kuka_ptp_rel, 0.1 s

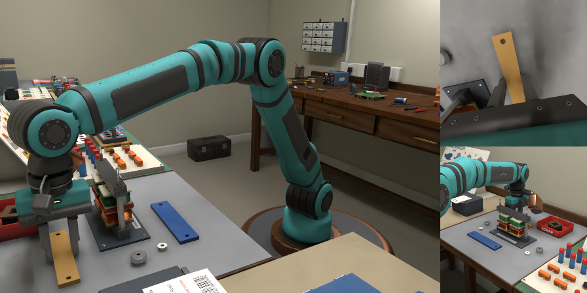R joints -1 29 73 0 78 108, 942 20 16, 0 0 -100, 96 -28 0, 32. Base. Camera 1139 605 390, -68 -67 -31, -70 71 1

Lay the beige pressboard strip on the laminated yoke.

PTP_REL {A1 -0.01, A2 -0.21, A3 -1.56, A4 0.00, A5 1.76, A6 0.02}
GRIP(27.5)
